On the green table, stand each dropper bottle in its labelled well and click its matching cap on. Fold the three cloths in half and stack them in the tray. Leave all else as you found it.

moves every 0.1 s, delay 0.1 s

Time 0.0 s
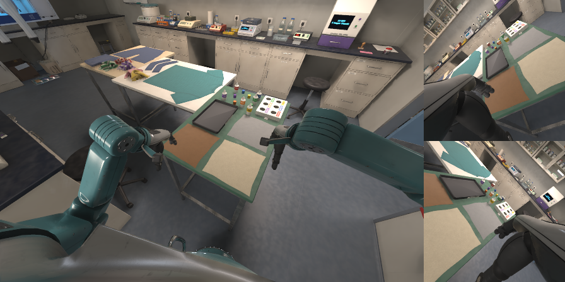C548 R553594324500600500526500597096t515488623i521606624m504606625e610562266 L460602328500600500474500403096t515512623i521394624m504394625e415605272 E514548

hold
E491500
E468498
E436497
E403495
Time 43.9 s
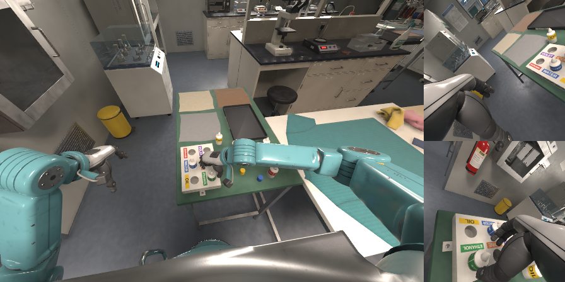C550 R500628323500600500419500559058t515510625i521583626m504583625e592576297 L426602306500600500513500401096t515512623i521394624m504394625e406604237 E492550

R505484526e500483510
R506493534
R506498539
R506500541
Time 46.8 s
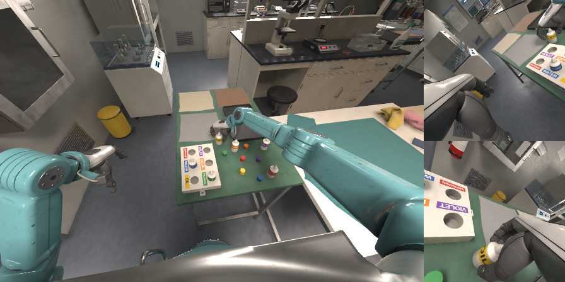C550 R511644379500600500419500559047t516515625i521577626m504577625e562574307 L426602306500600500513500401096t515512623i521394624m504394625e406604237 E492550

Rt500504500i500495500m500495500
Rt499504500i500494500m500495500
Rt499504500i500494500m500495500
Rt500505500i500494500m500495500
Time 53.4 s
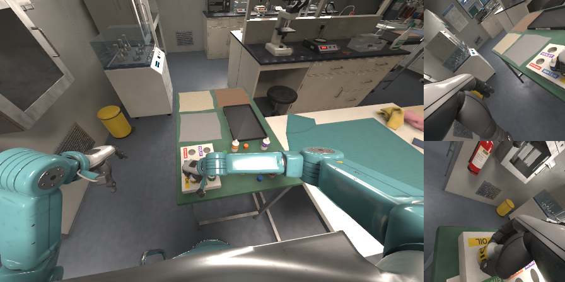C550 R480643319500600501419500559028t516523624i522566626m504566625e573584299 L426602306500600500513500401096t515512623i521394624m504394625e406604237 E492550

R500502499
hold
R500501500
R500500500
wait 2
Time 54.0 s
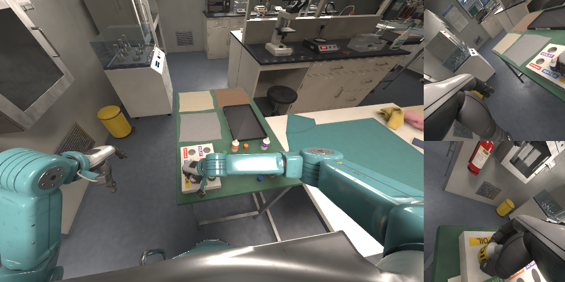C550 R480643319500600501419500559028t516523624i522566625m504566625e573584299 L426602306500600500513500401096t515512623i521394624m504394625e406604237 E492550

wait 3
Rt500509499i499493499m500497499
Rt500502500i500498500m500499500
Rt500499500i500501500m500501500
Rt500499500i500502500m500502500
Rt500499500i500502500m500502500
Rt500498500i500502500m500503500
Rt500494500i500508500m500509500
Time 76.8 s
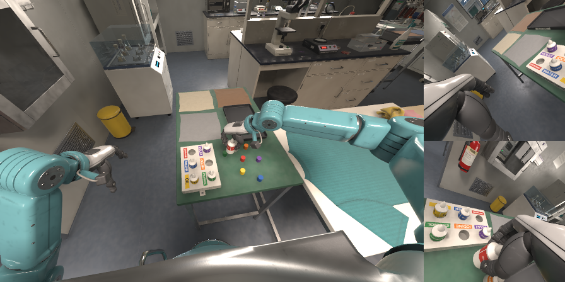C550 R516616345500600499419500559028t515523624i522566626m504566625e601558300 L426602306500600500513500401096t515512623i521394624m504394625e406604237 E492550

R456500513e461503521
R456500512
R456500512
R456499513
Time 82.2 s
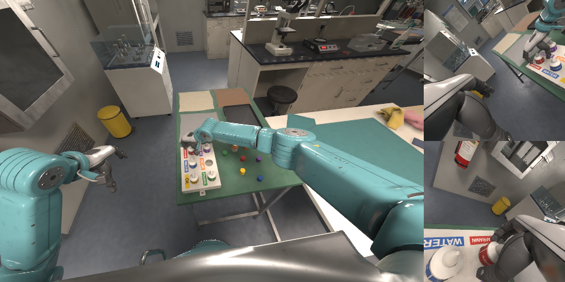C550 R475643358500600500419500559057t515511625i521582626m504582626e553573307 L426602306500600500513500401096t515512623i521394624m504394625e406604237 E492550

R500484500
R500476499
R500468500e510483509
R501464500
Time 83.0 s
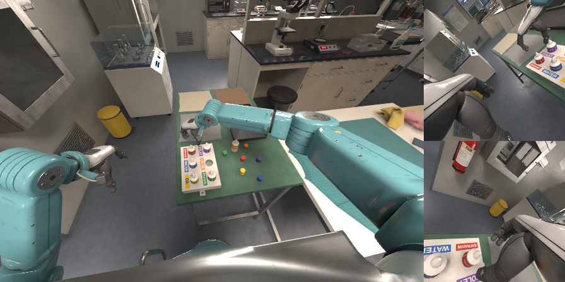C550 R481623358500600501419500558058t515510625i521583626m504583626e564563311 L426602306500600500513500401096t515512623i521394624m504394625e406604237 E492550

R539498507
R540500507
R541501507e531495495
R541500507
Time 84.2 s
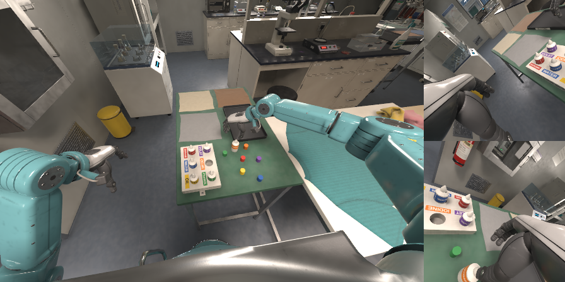C550 R529624367500600500419500558058t515510625i521583626m504583626e597562302 L426602306500600500513500401096t515512623i521394624m504394625e406604237 E492550

R509531502
R503536501
R500535500
R500529500
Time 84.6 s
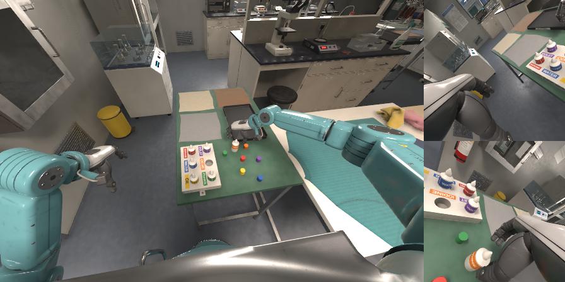C550 R532638367500600500419500558058t515510625i521583626m504583626e594567301 L426602306500600500513500401096t515512623i521394624m504394625e406604237 E492550

R500520500
R500512500
R499505500
hold
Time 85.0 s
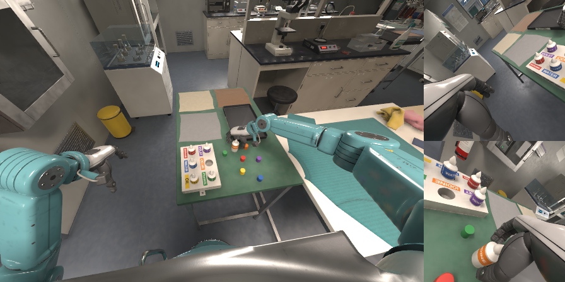C550 R532644367500600500419500558058t515510625i521583626m504583626e592570300 L426602306500600500513500401096t515512623i521394624m504394625e406604237 E492550

hold
R501500500
hold
hold
Rt500505500i500497500m500495500
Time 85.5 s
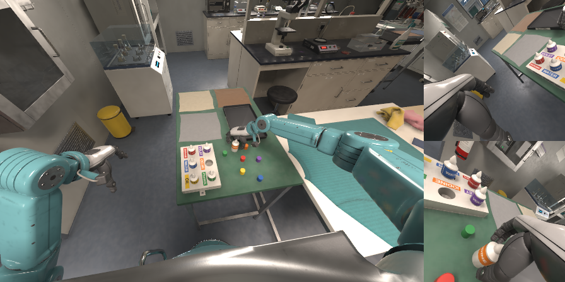C550 R532644367500600500419500558058t515510625i521583626m504583626e592570300 L426602306500600500513500401096t515512623i521394624m504394625e406604237 E492550

hold
Rt500505500i500496500m500494500
Rt500504500i500495500m500494500
Rt500504500i500494500m500494500
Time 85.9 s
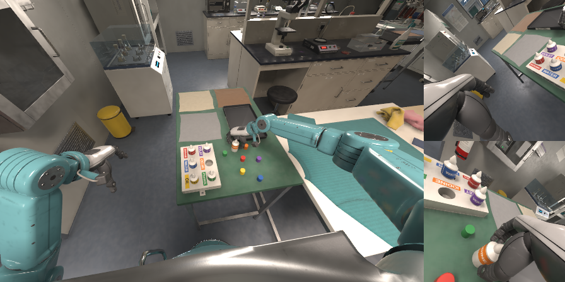C550 R532644367500600500419500558047t516515625i521579626m504576626e592570300 L426602306500600500513500401096t515512623i521394624m504394625e406604237 E492550

Rt500504500i500494500m500494500
Rt500504500i500493500m500494500
Rt500504500i500493500m500494500
Rt499504500i500493500m500494500
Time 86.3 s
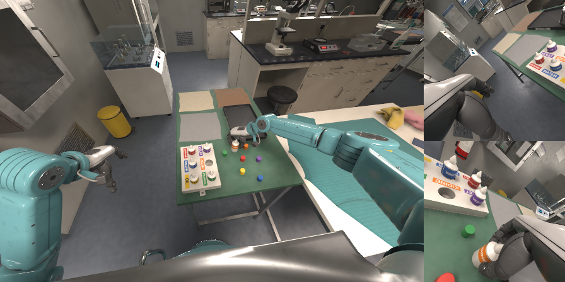C550 R532644367500600500419500558035t516520625i521570626m504569626e592570300 L426602306500600500513500401096t515512623i521394624m504394625e406604237 E492550

Rt499505500i500492500m500494500
Rt500501499i500497499m500498499
Rt501506499i500496499m500498499
Rt501512497i500494497m500497498
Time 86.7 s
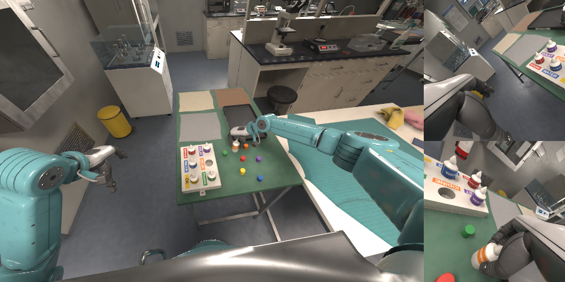C550 R532644367500600500419500558031t515520624i521566626m504566626e592570300 L426602306500600500513500401096t515512623i521394624m504394625e406604237 E492550

Rt501515497i500491497m500496498
hold
Ri499491498m500495499
Rt502514497m500496499
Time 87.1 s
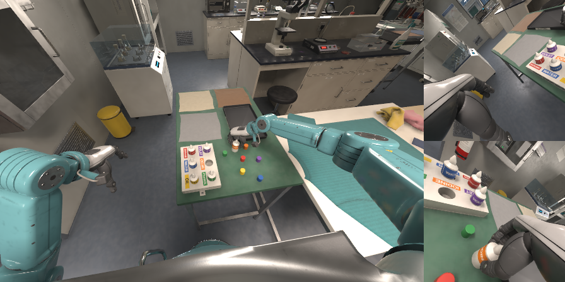C550 R532644367500600500419500558029t515522624i522566625m504565625e592570300 L426602306500600500513500401096t515512623i521394624m504394625e406604237 E492550

hold
hold
R500497500
R500492500
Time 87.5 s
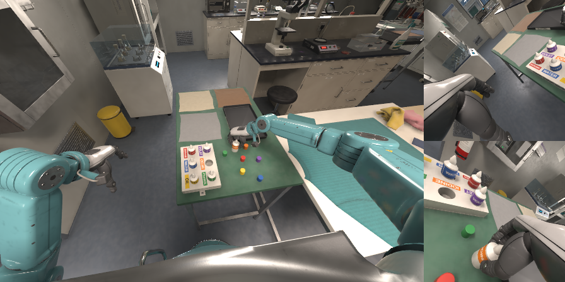C550 R532644367500600500419500558028t516522624i521566626m504565625e592570300 L426602306500600500513500401096t515512623i521394624m504394625e406604237 E492550

R500484500
R499476500
R500467501500501500500
R500461500e511479503
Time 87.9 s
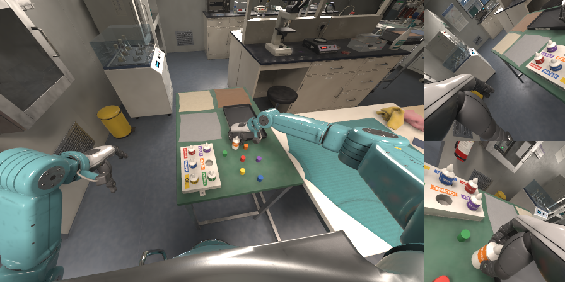C550 R532635367500600500419500559028t516522624i521566626m504565625e595566301 L426602306500600500513500401096t515512623i521394624m504394625e406604237 E492550

R498458499
R495460496
R488469491
R480479486
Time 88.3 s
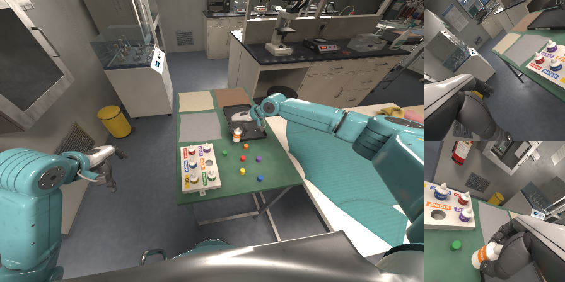C550 R529619365500600501419500559028t516522624i521566626m504565625e599559301 L426602306500600500513500401096t515512623i521394624m504394625e406604237 E492550

R472489480
R467496476
R464500473
R463501472e486502507
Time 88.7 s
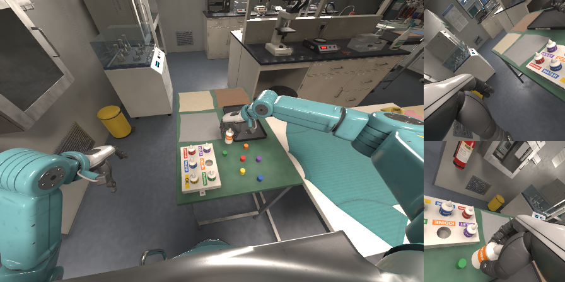C550 R516616356500600500419500559028t516522624i521566626m504565625e596559303 L426602306500600500513500401096t515512623i521394624m504394625e406604237 E492550

R463500473
R464500474
R468507476
R474514481
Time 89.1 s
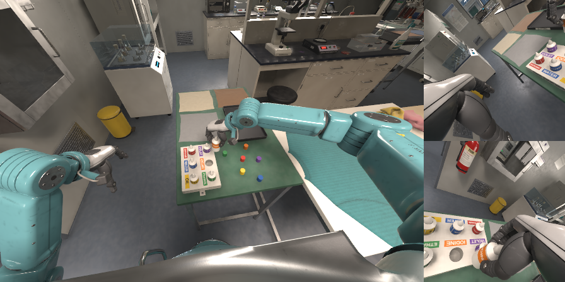C550 R502617345500600500419500559028t516522624i521566626m504565625e589561306 L426602306500600500513500401096t515512623i521394624m504394625e406605237 E492550

R483523488
R491530493
R497532497
R500527499
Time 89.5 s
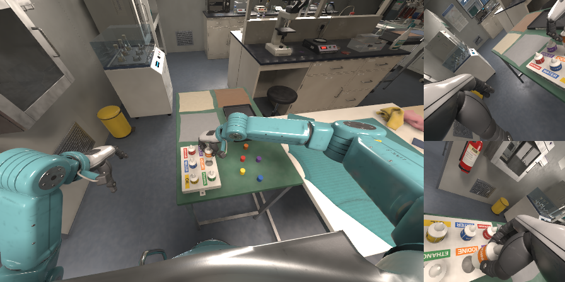C550 R497628342500600500419500559028t516522624i521566626m504565625e584568305 L426602306500600500513500401096t515512623i521394624m504394625e406605237 E492550

R501519501
R500512500
R500506500
hold
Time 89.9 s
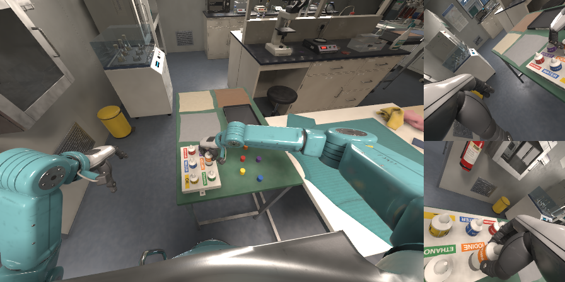C550 R497634342500600500419500559028t516522624i521566626m504565625e584571304 L426602306500600500513500401096t515512623i521394624m504394625e406605237 E492550

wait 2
R500500500
R500502500
R501504500t500513497
R501505500
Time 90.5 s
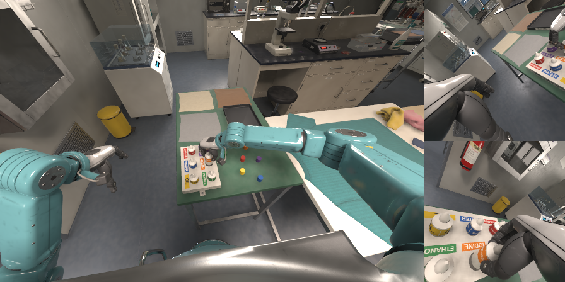C550 R497635342500600500419500559028t516522624i521566626m504565625e584571304 L426602306500600500513500401096t515512623i521394624m504394625e406605237 E492550

R501506500
R500506500
R499505500e498499502
R499505500
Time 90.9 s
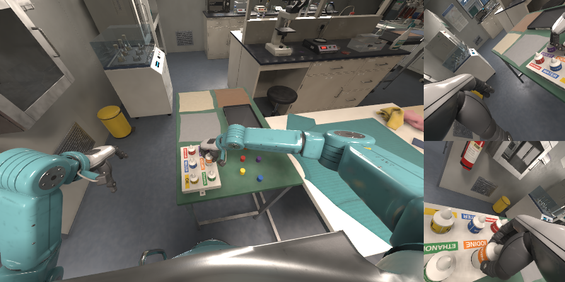C550 R497637342500600500419500559028t515522624i521566626m504565625e583572303 L426602306500600500513500401096t515512623i521394624m504394625e406605237 E492550

R500505500
R500506500
R500506500
R500505500
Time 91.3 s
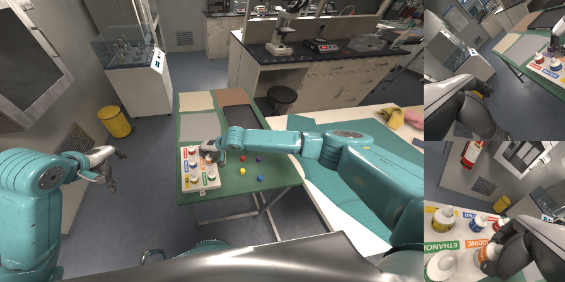C550 R497640342500600500419500559028t515522624i521566626m504565625e583573303 L426602306500600500513500401096t515512623i521394624m504394625e406604237 E492550

R500505500
R501505500
R501505500
R500505500
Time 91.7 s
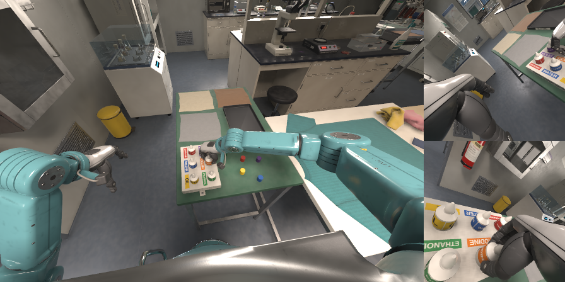C550 R497642342500600500419500559028t515522624i521566626m504565625e582574303 L426602306500600500513500401096t515512623i521394624m504394625e406604237 E492550

R500504500
R500502500t502513497i499490497m501495498
hold
hold
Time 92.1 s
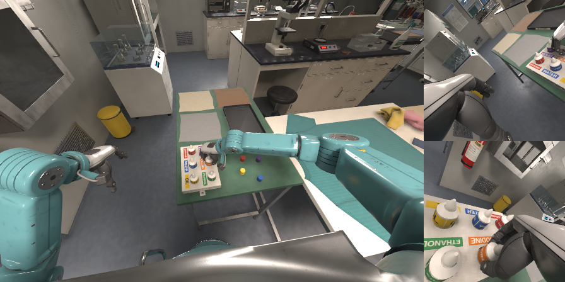C550 R497643342500600500419500559028t515522624i521566625m504565625e582574303 L426602306500600500513500401096t515512623i521394624m504394625e406604237 E492550

Rt501507499i500495499m500498499
Rt499500500i501500500m499500500
Rt500499500i500501500m500501500
Rt500499500i500502500m500502500
Rt500498500i500502500m500503500
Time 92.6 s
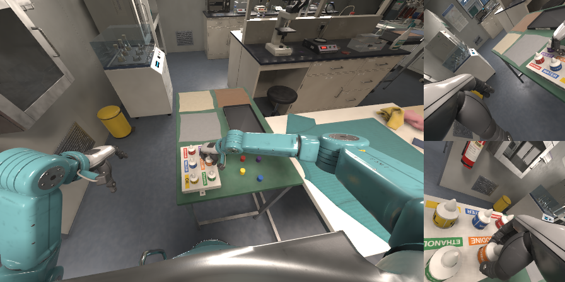C550 R497643342500600500419500559033t515520624i521568626m504567625e582574303 L426602306500600500513500401096t515512623i521394624m504394625e406604237 E492550

Rt500498500i500503500m500503500
Rt500492500i500510500m500511500
Rt500490500i500513500m500514500
Rt500493500
Rt500498500
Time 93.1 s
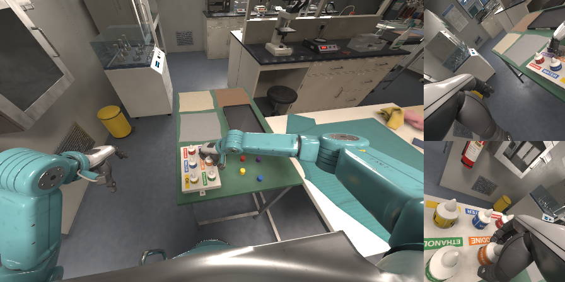C550 R497643342500600500419500559055t515511624i521580626m504581625e582574303 L426602306500600500513500401096t515512623i521394624m504394625e406604237 E492550

hold
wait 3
R500497500
R500493500
R500485500
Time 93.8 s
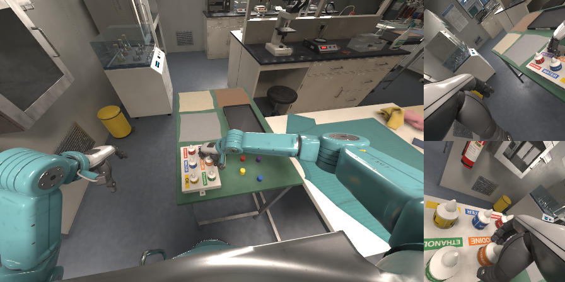C550 R497642342500600500419500559056t515512624i521582626m504582625e582574303 L426602306500600500513500401096t515512623i521394624m504394625e406604237 E492550

R500478500
R500471501
R501468502499500500500
R506471505
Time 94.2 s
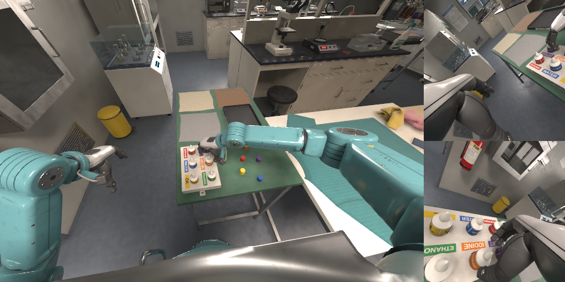C550 R497631342500600500419500559056t515512624i521582626m504582625e585569305 L426602306500600500513500401096t515512623i521394624m504394625e406604237 E492550

R512478509
R519488515
R525497520
R529503523e513491498
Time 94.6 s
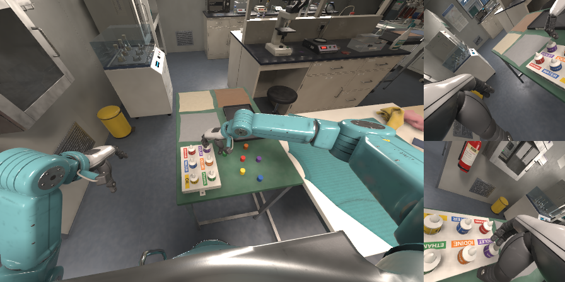C550 R505625348500600500419500559056t515512624i521582626m504582625e590564304 L426602306500600500513500401096t515512623i521394624m504394625e406604237 E492550

R530507523
R527511521
R521516517
R514524511
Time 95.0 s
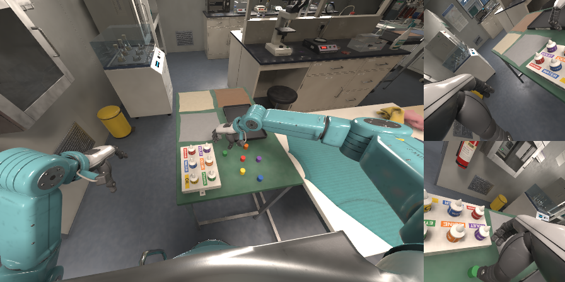C550 R515629356500600499419500559056t515512624i521582626m504582625e593563303 L426602306500600500513500401096t515512623i521394624m504394625e406604237 E492550

R508531505
R503536501
R500536500
R500532500
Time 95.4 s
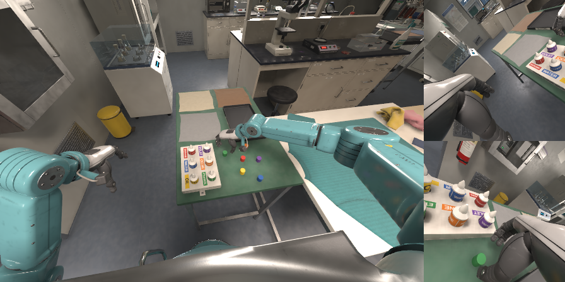C550 R518643357500600499419500559056t515512624i521582626m504582625e590569302 L426602306500600500513500401096t515512623i521394624m504394625e406604237 E492550

R500526500
R500518500
R500511500
R500505500
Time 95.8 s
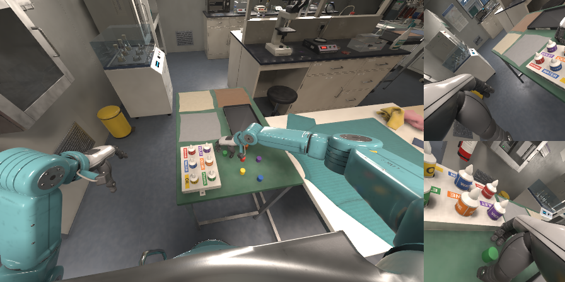C550 R518651357500600499419500559056t515512624i521582626m504582625e587574301 L426602306500600500513500401096t515512623i521394624m504394625e406604237 E492550

hold
R500500500
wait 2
Rt500507500i500495500m500495500
hold
Ri500495500m500495500
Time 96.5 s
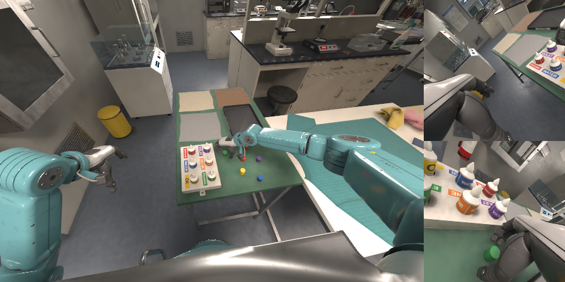C550 R518652357500600500419500559050t515515624i521580626m504580625e587574301 L426602306500600500513500401096t515512623i521394624m504394625e406604237 E492550

Rt500504500i500494500m500495500
Rt500503500i500495500m500495500
Rt500503500i500494500m500495500
Rt500503500i500494500m500495500
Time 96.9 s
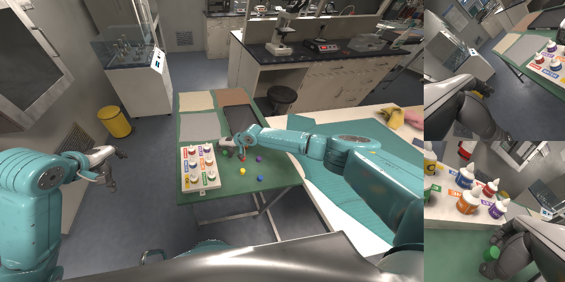C550 R518652357500600500419500559039t515520624i521573626m504574625e587574301 L426602306500600500513500401096t515512623i521394624m504394625e406604237 E492550

Rt500504500i500494500m500495500
Rt500504500i500494500m500495500
Rt500504500i500494500m500495500
Rt500504500i500494500m500495500
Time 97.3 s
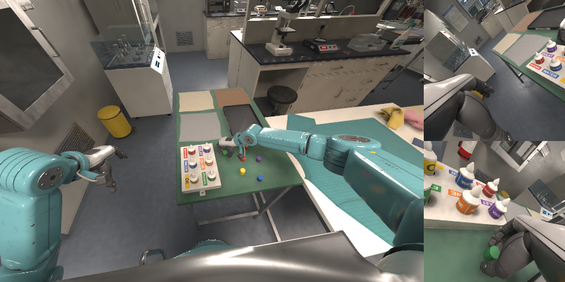C550 R518652357500600500419500559028t515524624i521566626m504568625e587574301 L426602306500600500513500401096t515512623i521394624m504394625e406604237 E492550

Rt500504500i500494500m500495500
Rt500504500i500494500m500495500
Rt500504500i500494500m500495500
Rt499500500i500493500m500494500
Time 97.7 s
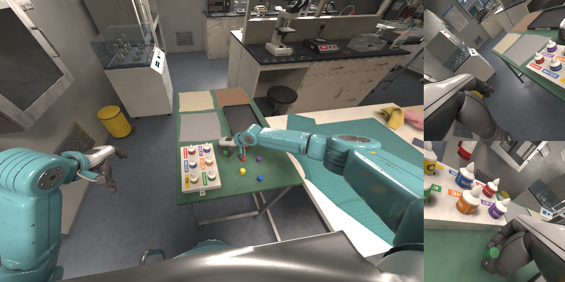C550 R518652357500600500419500559018t515527624i521559626m504562626e587574301 L426602306500600500513500401096t515512623i521394624m504394625e406604237 E492550

Rt500507498i500495498m500498499
Rt502519494i499489495m501495497
Rt503531488i499484491m501493495
Rt503531487i498482491m501491495
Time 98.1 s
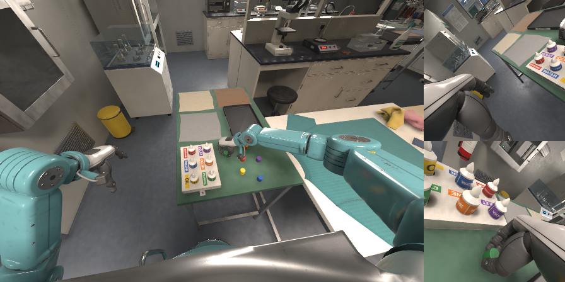C550 R518652357500600500419500559014t516529624i521556625m504561625e587574301 L426602306500600500513500401096t515512623i521394624m504394625e406604237 E492550

Rt503530488i498481491m500489495
Rt502518494i499492497
Rt502507498m500498500
Rt502511497i502491497m500500502
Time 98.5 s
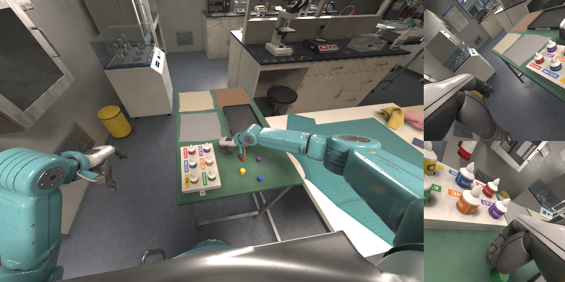C550 R518652357500600500419500559000t515541621i519550623m504551621e587574301 L426602306500600500513500401096t515512623i521394624m504394625e406604237 E492550

Rt500496503i502502502m500503504
Rt500497503i501501502m500501503
Rt500499502i501500501m500499502
R500499500t500494501i500509500m500507500
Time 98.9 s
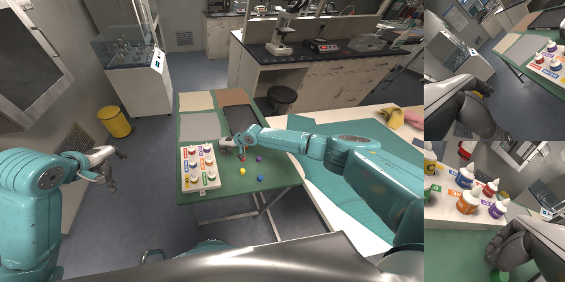C550 R518652357500600500419500559000t515538624i521552625m504554625e587574301 L426602306500600500513500401096t515512623i521394624m504394625e406604237 E492550

R500496500t500489500i500515500m500513500
R500493500t500484500i500519500m500518500
R500490500t500483500i500518500m500517500
R500489500m500511500
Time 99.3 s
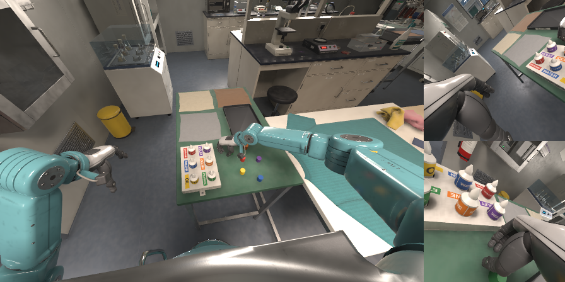C550 R518649357500600500419500559032t515524624i521570625m504571625e588573301 L426602306500600500513500401096t515512623i521394624m504394625e406604237 E492550

R501489500i500506500
R501490500
R503492502
R505494503
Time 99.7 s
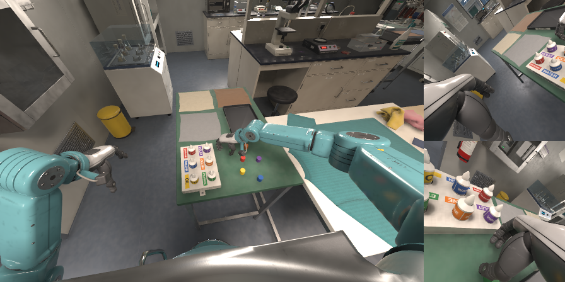C550 R518645358500600500419500559044t515517624i521576625m504576625e590571301 L426602306500600500513500401096t515512623i521394624m504394625e406604237 E492550

R507497503
R508499503
R510500504
R511500505
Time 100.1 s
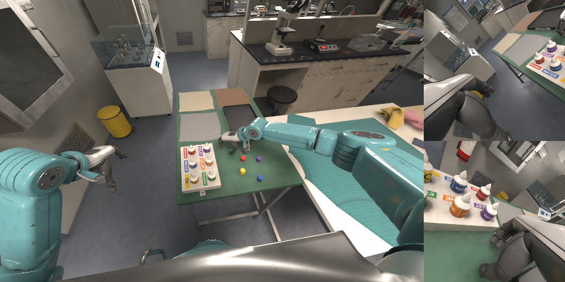C550 R522644359500600500419500559044t515517624i521576625m504576625e591570301 L426602306500600500513500401096t515512623i521394624m504394625e406604237 E492550

R511501505
R510501505
R509501504
R507501503
